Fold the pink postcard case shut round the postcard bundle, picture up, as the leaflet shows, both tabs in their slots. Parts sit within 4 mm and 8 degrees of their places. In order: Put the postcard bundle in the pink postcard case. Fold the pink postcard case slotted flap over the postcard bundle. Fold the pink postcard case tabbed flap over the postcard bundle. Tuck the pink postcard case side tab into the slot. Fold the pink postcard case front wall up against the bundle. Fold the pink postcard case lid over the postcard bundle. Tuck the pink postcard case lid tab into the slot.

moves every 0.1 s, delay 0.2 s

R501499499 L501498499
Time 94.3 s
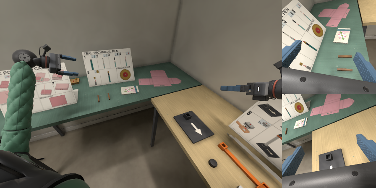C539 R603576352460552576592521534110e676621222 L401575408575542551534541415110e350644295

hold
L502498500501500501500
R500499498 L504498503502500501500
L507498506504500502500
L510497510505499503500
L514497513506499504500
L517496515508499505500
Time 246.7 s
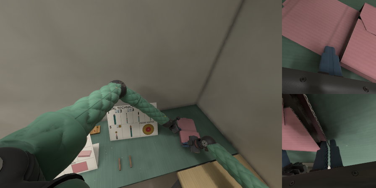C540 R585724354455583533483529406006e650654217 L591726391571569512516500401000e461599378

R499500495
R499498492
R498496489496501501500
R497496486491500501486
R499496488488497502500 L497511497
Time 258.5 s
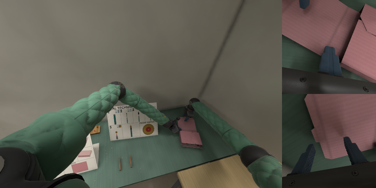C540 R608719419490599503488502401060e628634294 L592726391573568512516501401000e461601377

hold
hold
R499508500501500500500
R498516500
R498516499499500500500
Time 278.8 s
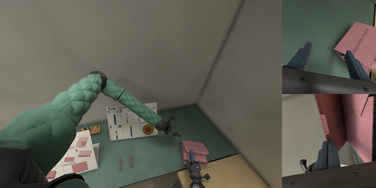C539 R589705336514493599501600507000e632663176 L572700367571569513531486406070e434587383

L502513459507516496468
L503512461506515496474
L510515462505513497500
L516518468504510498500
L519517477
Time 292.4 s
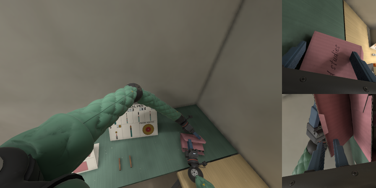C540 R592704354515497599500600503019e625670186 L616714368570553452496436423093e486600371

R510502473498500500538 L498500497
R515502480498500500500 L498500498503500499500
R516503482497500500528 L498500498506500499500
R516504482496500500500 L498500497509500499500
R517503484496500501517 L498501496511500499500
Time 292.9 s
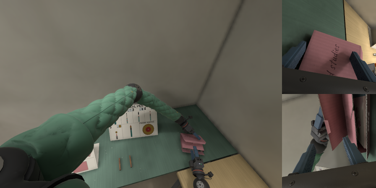C539 R596706339515500599500600500068e629664175 L616715368571554454495438421093e485600372

R518504489494500501500 L498501495512500498500
R519505496492500501512 L498501495512500498500
R518505502492500501500 L498501495511500498500
R516505505492500501500 L498500496509500499500
R510503503 L498500498
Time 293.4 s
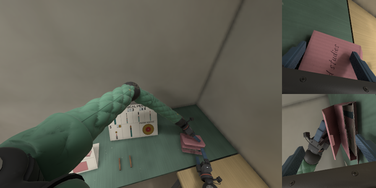C539 R605709334515511598498599489106e636656169 L616716366572560465494455411093e482598374

R502500500498500500500
hold
hold
R500494504493501501504e520490517
R502491508487502502500e534480528
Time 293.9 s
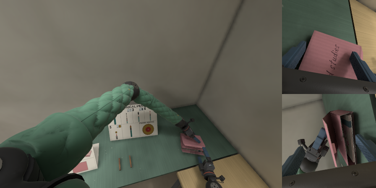C539 R609710334515517597497599483106e639654170 L616716365573561469494461408093e481598374

R504490513483501502500e539475536
R503494514482500503500
R504496516481500503500
R504499517480500503500
R503505518480500503500
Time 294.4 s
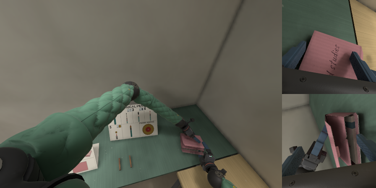C539 R611708340515542590493591459110e653645182 L616716365572561469494461408093e481598374

R503510519481500503500
R501512516487499502500
R500511513494499501500
R498508507498500500500
R498503505
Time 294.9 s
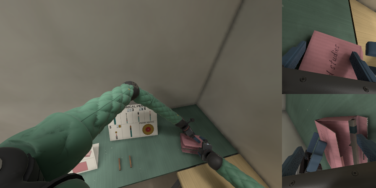C540 R613712349512566574489575435110e664637202 L615716365573561469494461408093e480598373

R497500503
R497499503
hold
hold
hold
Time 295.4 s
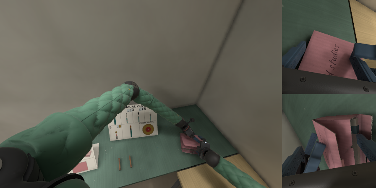C540 R612714352513567573489574434110e662639206 L615716365573561469494461408093e480598374

R499499500
R498499501
R498499501
R498499501
hold
R498499500
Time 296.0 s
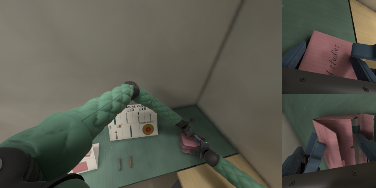C540 R612715353513567573489574434110e662639206 L615716365573561469494461408093e480598374

hold
hold
R499498500
R498498501
R498498501
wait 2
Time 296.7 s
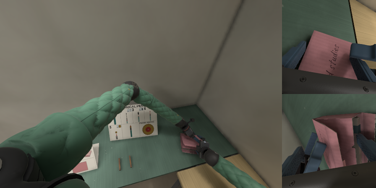C540 R611715353512567573489574434110e662640207 L615716365573561469494461408093e480598374

R499499501
hold
R498499501
R498498499
R499496496
R500494491
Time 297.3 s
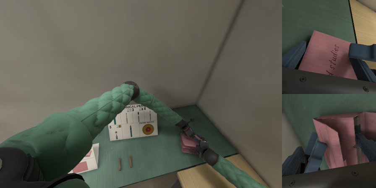C540 R611715354512567573489574434110e662640207 L615716365573561469494461408093e480598374

R499489485504500500500
R498485481508500499500
R496486477513500498500
R495490475517500497500
R494496476519500497500
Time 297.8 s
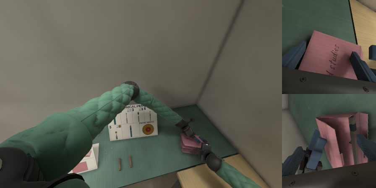C540 R611710347513561578490579440110e662638200 L615716364573561469494461408093e480598374

R495500479520500497500e470524460
R497503485518500497500e466527466
R497506489517500497496e461530470
R498505493515500497500e460530476
R498504495513500497500e464525483
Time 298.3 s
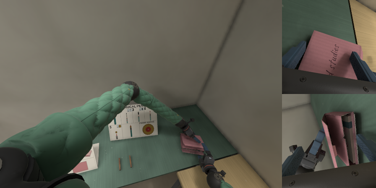C539 R610709338515533593494595468110e651647180 L615716365573561469494461408093e481598374

R499502497508501498500
hold
R499499499501500500500
hold
hold
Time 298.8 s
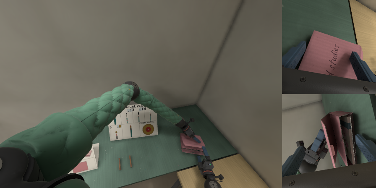C539 R609711336516518597497598483106e637656171 L616716365573561469494461408093e481598374

hold
R500498502 L499498499501501499500
R500498505 L500498498502502499500
R500498506 L500499497
R500499505 L500499497502501500500
R500498505 L498499496502500500500
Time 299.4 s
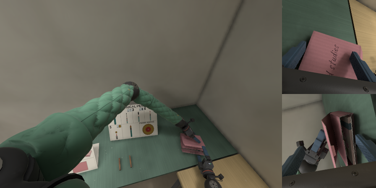C539 R610711337516517597497598483106e637657172 L616716365573561468492462408093e481598374

R500497505 L498499495503500500500
R500497505 L497499493503500499500
R499498504 L498499492503500499500
R499498504 L498500492503500499500
R500498504 L498499493503500499500
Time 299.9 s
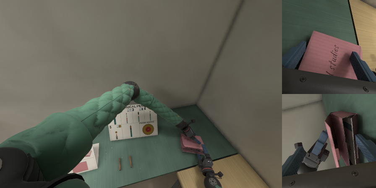C539 R610711340516517597497598483106e637658174 L616716363573562471492466406093e480598374

R500498504 L498500493503500500500
R500498504 L498500495502500500500
R499498504 L499499495502500500500
R499498505
R499498504 L499498497
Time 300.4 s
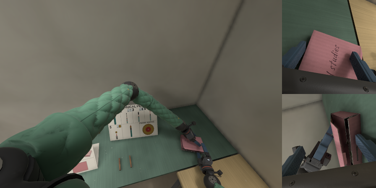C539 R611711342516518597497598483106e637658175 L615717360573563474492471405093e480598374

R500499504
hold
R499498502
hold
hold
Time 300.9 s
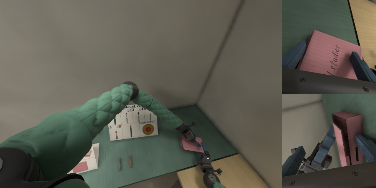C539 R611711344516518597497598483106e637659177 L615717359573563475492472404093e480598374

hold
L499500498505501499500
R499499500 L499502497510501498500
R499499500501501500500 L498503497512501498500
L498503497511500498500
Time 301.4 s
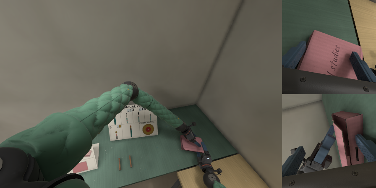C539 R611711344516518597497598482106e637659177 L615717359573564477491475404093e479598374

R498499500500500500500 L499502497510500498500
L499501498508500498500
L499501498
R499498500 L498502498502500500500
R499498498 L499502499
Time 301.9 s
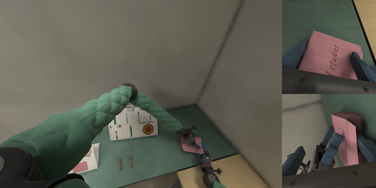C539 R611711344517518597497598482106e637659177 L615719359576564489490494401093e478601374

R498498494
R497498491501500500500 L499502500
R497498490502500500500
R497498489502500499500 L498502500
R498497488502500499500
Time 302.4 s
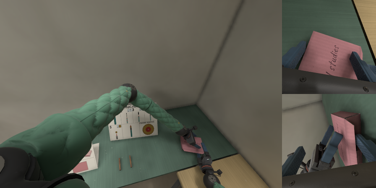C539 R611711342517518597497598483106e637659175 L616719359576564489491494401093e478602374

R498493491503500499500
R498489494504500499500
R498492497
hold
R499498500
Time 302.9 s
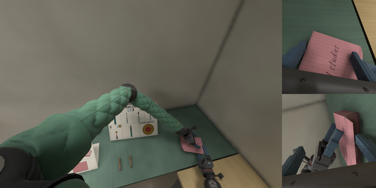C539 R610709338517513598498599487106e635658171 L616719359576564489490494401093e477602374

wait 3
R499499503 L498501500500500500500
R500499506 L498501500499500501500
R500498506 L498500500498500501500
R500499504 L499499500498500501500
R500499503e502501508 L499498499498500501500
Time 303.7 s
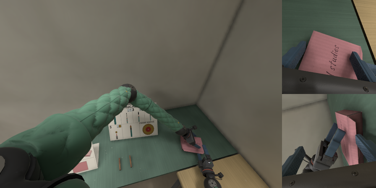C539 R610708339517512598498599488106e635659172 L615719359576564488490493401093e477602374

R500498502 L499498499498500501500
hold
R499498501
hold
hold
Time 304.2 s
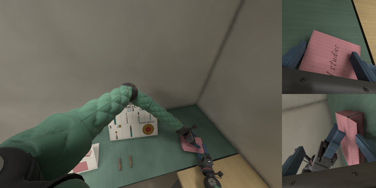C539 R610709340517513598498599488106e635659173 L615719359575565486491489401093e478600374

hold
R499498502 L498498499
R499498503
R499499504
R500499504 L499499498
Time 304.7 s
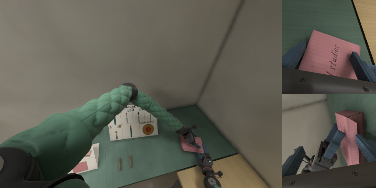C539 R610709341517513598498599487106e635659173 L615719359575565485491489401093e478600374

R500499503 L499500498502500499500
R500499503 L499500498503500499500
R500499503 L499501498504501499500
R500499504 L499501498504501500500
R499499504 L498501498503500500500
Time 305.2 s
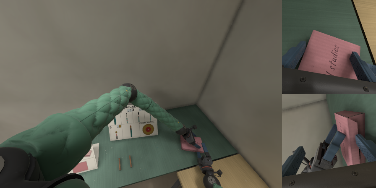C539 R611709343517513598498599487106e635659175 L615719359576564487491491401093e478601374

R499499504
R499499504
hold
hold
hold
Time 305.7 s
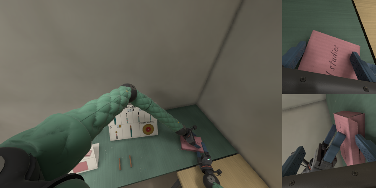C539 R611710344517513598498599487105e635660176 L615719360576564489490494401093e478602374

hold
hold
R499498501
R498498498502501500500 L498501498502501500500
R497498495 L498501499501501500500
R497497492
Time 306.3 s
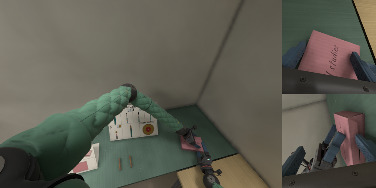C539 R611710344517513598498599487106e635660176 L615719359576564488490494401093e478602374

R497495487500500500500 L499500500499500501500
R496494484 L499499501498500501500
R496493485 L499497502497500501500
R497493489 L499494502497500501500
R498495494
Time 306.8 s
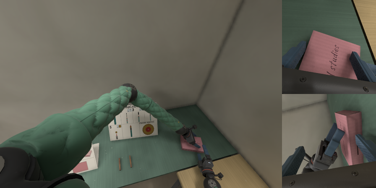C539 R610708338518513598498599488106e635658171 L615719360575564486490490401093e478601374

hold
hold
L499498500
R499498497499500500500 L497495500
R500494488494500501500 L487483502500499500500
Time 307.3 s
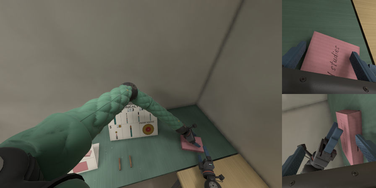C539 R609707336518512598498599488106e635657169 L615718360575565484490488401093e478600374

R500490479488500502500 L475470504500497500500
R500488474484500502500 L463467504501496500500
R500488474484499503500 L456472501501497500500
R501487474483499503500 L451476500501497500500
R501489475484499502500 L453479499500497500500e459486509
